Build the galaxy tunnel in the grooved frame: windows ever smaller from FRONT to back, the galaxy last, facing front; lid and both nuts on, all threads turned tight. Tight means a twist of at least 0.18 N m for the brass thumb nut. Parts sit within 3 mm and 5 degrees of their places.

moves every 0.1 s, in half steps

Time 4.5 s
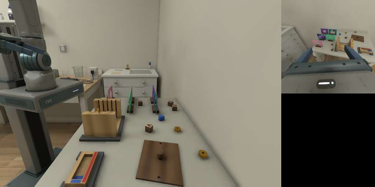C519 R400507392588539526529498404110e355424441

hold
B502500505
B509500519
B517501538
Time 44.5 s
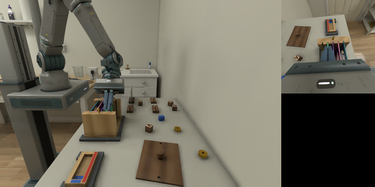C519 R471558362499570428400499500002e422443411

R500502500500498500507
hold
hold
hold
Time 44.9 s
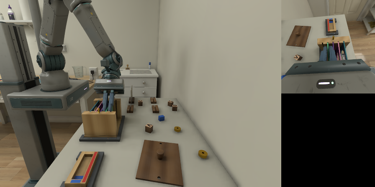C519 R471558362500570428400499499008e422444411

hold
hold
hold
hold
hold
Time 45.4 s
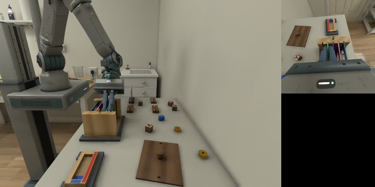C519 R471558362500570428400499499008e422444411

R500484500
R501468502
R502454515
R506448533
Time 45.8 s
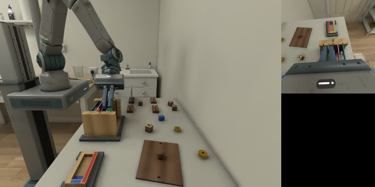C519 R471552364500570428400499499008e418440414

R513452561e481478532
R521464588498500500540e496486534
R524476599496502499540
R524482601496502501540
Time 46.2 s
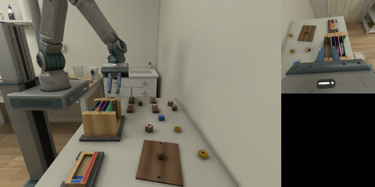C519 R474544378500569428400499499022e417437422

R524488601498500501513
R524492601498500500500
R524496601496500499500
R526502601
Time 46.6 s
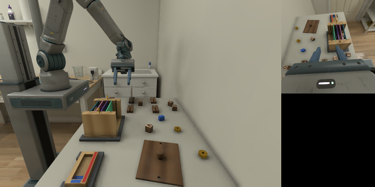C519 R480542403500567426400499499051e422438430

R526506601498500501500e546522524
R524512599498500501500e549528525
R523520595498500500500e552532530
R519528587498500500500e552536532
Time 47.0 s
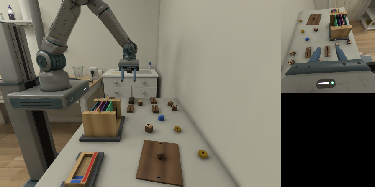C519 R485544422500565424400499499051e433443436

R514532559
R507530529
R502516509
hold
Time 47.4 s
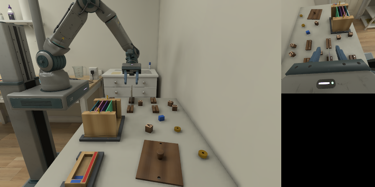C519 R488550433500565424400499499051e439448439

R500500500
hold
hold
R500514500500500500465
R500528500
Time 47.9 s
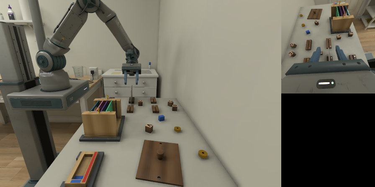C519 R488550433500565424400499499051e440449439

R500538500
R500540500
R500532500
R500520500
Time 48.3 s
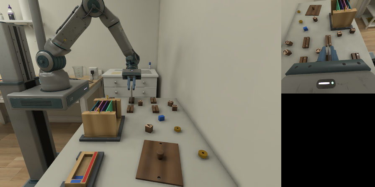C519 R488559433500565424400499499016e445454440

R500508500
R500502500
hold
R500500500500500500484
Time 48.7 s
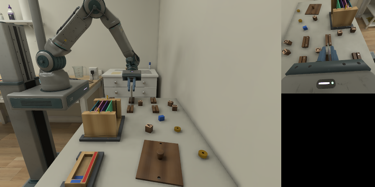C519 R488560433500565424400499499016e445454440

hold
hold
hold
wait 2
R500486500
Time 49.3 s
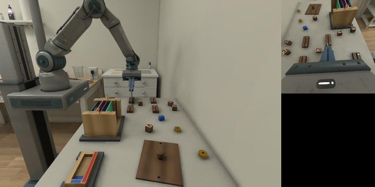C519 R488560433500565424400499499002e446454440

R499468498
R496446483
R493432463e450456479
R489430439e441452471
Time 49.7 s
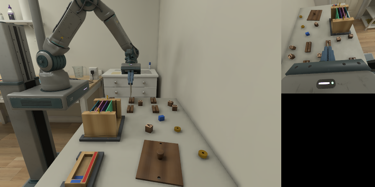C519 R487548428500565424400499499002e438447438

R485436420e437454472
R484446409e437460474
R483454405
R482462401
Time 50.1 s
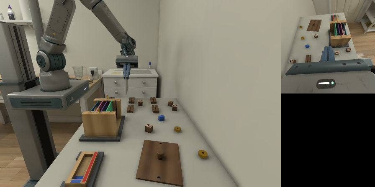C519 R483536408500565424400499499002e424438432

R482466399
R482472399498500500500
R482476399
R483482397
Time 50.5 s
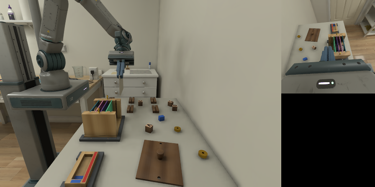C519 R479531386500565424400499499002e414434428

R483488397
R482500399e486502467
R484508407e493508463
R490518435
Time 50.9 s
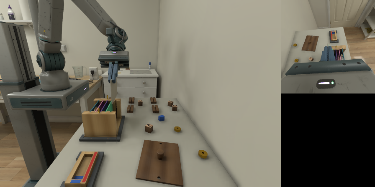C519 R476531364500565424400499500002e411434422

R494524467
R499516489
hold
R498500500
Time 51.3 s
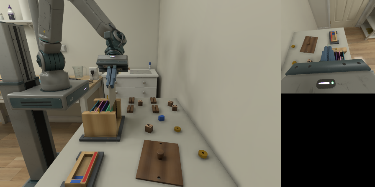C519 R475534362500565424400499499002e412435419

hold
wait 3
R502508500
R502514500
R502516500
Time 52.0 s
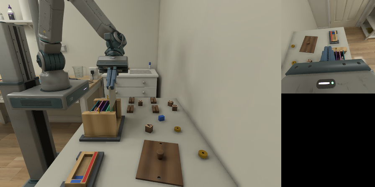C519 R475536362500565424400499499002e413436419

R500512500
R500508500
hold
hold
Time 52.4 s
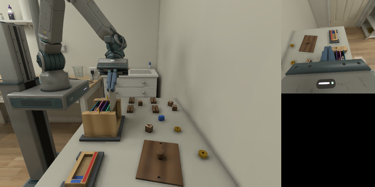C519 R475538362500565424400499499002e414437418

hold
R500510500
R500520500
R500534500
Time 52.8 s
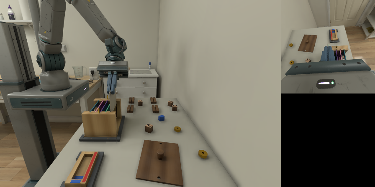C519 R475541362500565424400499499002e415437417

R500544500
R500554500
R500558500
R500554502
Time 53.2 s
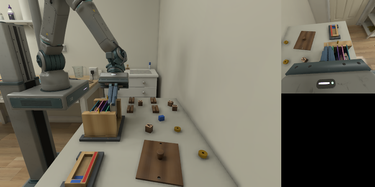C519 R475551362500564424400499499002e422442413

R500542502
R498528500
R500518500
hold
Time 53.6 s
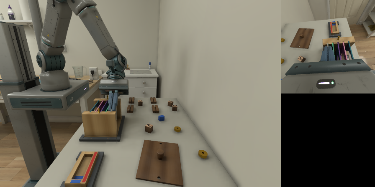C519 R475558362500564424400499499002e426446411

hold
R500504500500500500510
R500504500500500500507
R500500500
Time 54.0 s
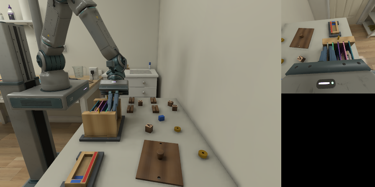C519 R475558362500564424400499499008e426446411

hold
hold
hold
hold
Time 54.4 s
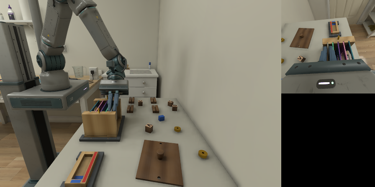C519 R475558362500564424400499499008e426446411

hold
hold
R500484500
R502466499
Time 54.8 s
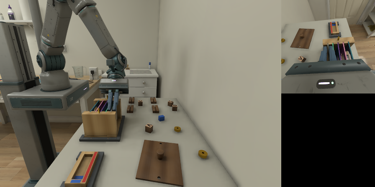C519 R475556362500564423400499499008e426446412

R514452493
R533450484500500500540e484490500
R562468468502498500540
R584490453502496500540
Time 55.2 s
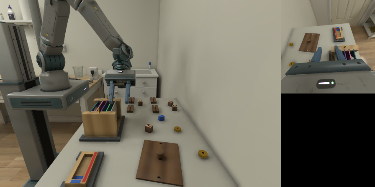C519 R485548357501565424400499498052e423444412

R596510448500492500527
R594524447498492500500
R588538446498494500500
R582548444500494500500e552576459
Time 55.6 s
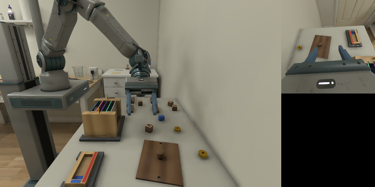C519 R505554345504565424400499494070e434456405

R572560444500492500500e547580460
R556566448e541576467
R535556461499496498500
R517540475
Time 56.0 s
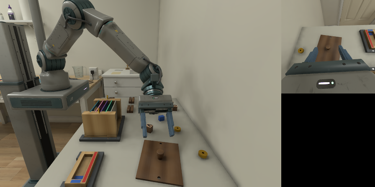C519 R515566335506565424400499491070e443472397

R505520489
hold
R500502502
hold
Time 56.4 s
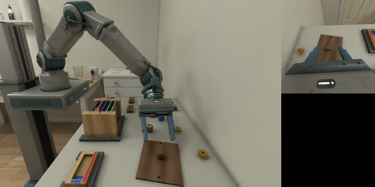C519 R515568335507565424400499490070e444474397

hold
hold
R501508488500500500470
R500518475
R502534469
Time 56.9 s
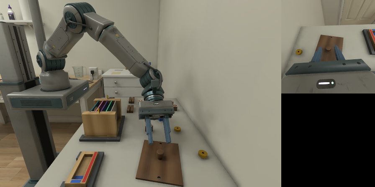C519 R515570332507565424400499490040e445476396

R503538472
R501534482
R500520492
R500508500
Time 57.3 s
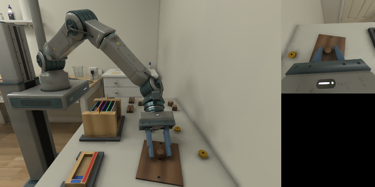C519 R516577328507565424400499490040e447482394

R500502502
hold
hold
R500500500500500502460
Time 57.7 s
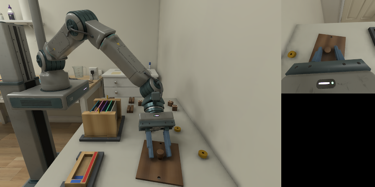C519 R516577328507565424400499490040e447482394

hold
hold
hold
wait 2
R500484500
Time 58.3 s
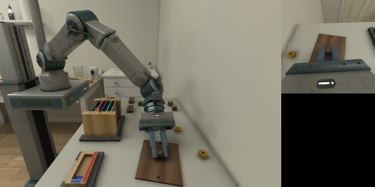C519 R515577328507565424400499490020e447482394

R500466500
R498446501e480468499
R492434508
R476426523500498500500
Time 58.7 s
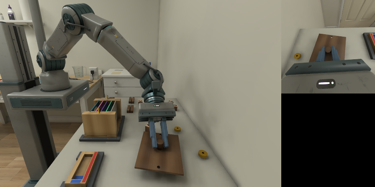C519 R515567329507565424400499490020e443475394

R459424541500494500500
R445434554500494500500
R439444561500494500500
R436454564500492500500
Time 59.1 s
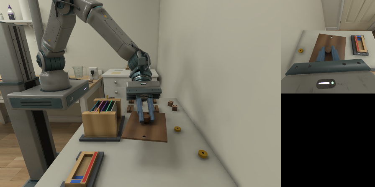C519 R504552340511564424401499485020e433457402

R433460568500492500500e441430537
R431466567502492500500
R431470569501492502500
R428474571500492502500
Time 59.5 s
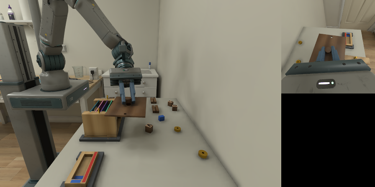C519 R492545352515565425402499480020e420442411

R428476571500492500500
R428482571500494500500
R428490573500494500500
R430500571
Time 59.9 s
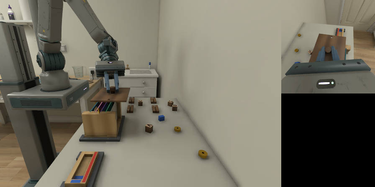C519 R474540370520564426404499473020e408433423

R434508564
R456518543
R478524521
R492518508
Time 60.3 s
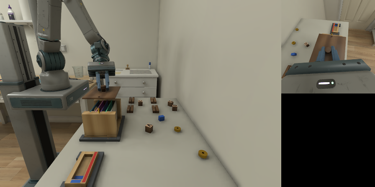C519 R464543380520564426404499473020e405430428

R497506503
hold
hold
hold
hold
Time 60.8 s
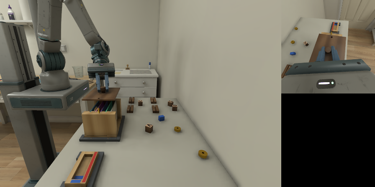C519 R464544380520564426404499473020e405431428

hold
R504500484
R508502469
R510506453
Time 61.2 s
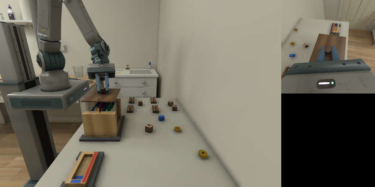C519 R465544376520564426404499473020e406431426

R510510451
R508512467e510512469
R503514486e510510478
R499514496
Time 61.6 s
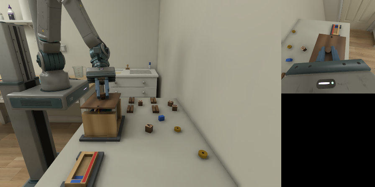C519 R466547369520564426404499473020e408433420

R500512500
hold
hold
hold
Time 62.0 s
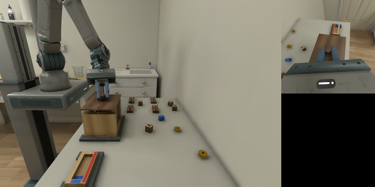C519 R466548369520564426404499473020e410434419

R500508500
R500516500
R500518500
R500514500
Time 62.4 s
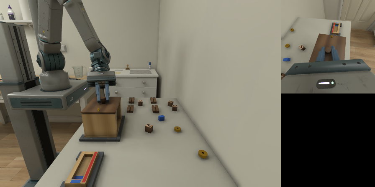C519 R466551369520564426404499473020e412436418

hold
hold
hold
R500502500500500500516
hold
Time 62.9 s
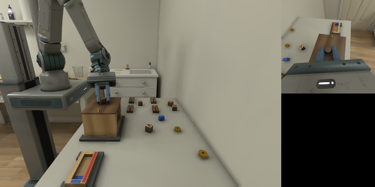C519 R466552369520564426404499473025e412436417

hold
hold
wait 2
R500482500
R502466500
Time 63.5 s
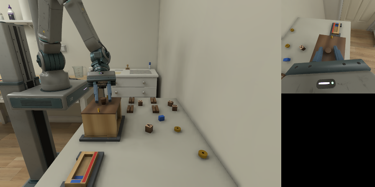C519 R466549369520564426404499473036e411435418

R516456500
R537456499500498500500
R570470499501496502500
R595488499503496503510
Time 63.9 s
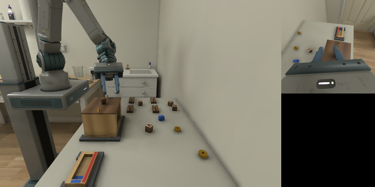C519 R477542369521565427404499472041e410434421

R610504499504496501500
R610512499504494501500e558542465
R607520500504492501500e561548464
R606526498504492499500e564552469
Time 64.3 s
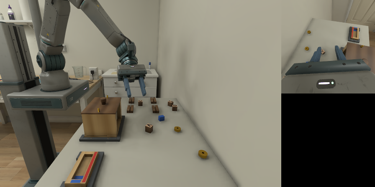C519 R501545369523568430405498467046e422442415

R607530500504494499500e567556474
R605534500504494501500e566562475
R601544499504492501500e566568477
R595552499504492501500e565574481
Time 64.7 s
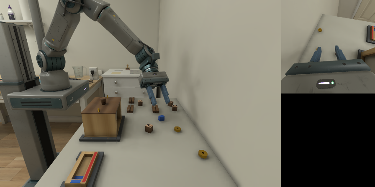C519 R524554369525570434407499463046e437456409

R585560499502494500500e563576487
R572566500502496499500e556576491
R546558499e540558496
R519542499e523536498
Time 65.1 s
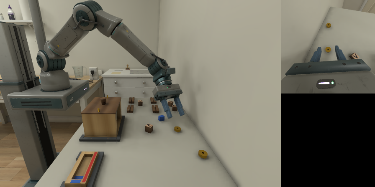C519 R536567369527571435408499461046e449471407

R504520499
R502508500500498500500
hold
hold
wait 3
